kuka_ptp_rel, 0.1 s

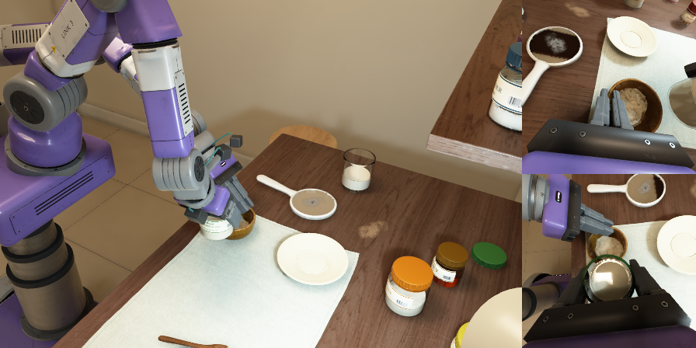R joints 77 18 -19 130 68 43 17, 127 -488 98, 54 5 -84, 10 -100 0, 72. L joints -44 96 31 66 108 -9 18, 240 -482 41, -5 -72 -69, -100 2 5, 8. Torso joints 204. Camera -473 -918 717, 72 40 -57, 49 -87 2

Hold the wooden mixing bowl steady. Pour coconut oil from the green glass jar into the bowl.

R: PTP_REL {A1 -0.35, A2 -0.58, A3 0.06, A4 1.30, A5 -0.52, A6 -0.49, A7 -1.14}
R: GRIP(61.5)
L: PTP_REL {A1 0.01, A2 -0.06, A3 -0.06, A4 0.08, A5 -0.01, A6 0.07, A7 0.06}
L: GRIP(0.5)
